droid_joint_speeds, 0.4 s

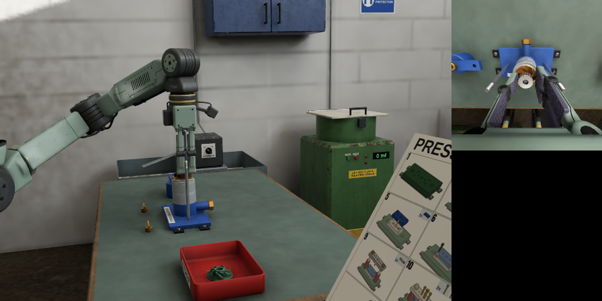R joints -49 111 68 93 66 110 -54, 699 -18 137, -1 0 -100, 3 -100 -1, 33. Torso joints 552. Base. Camera 582 -1113 370, 19 96 -18, 98 -20 -3

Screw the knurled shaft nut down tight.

[-0.01, 0.00, -0.01, 0.01, -0.01, 0.00, -0.01, 1.00, -0.004, 0.001, 0.000, -0.002]
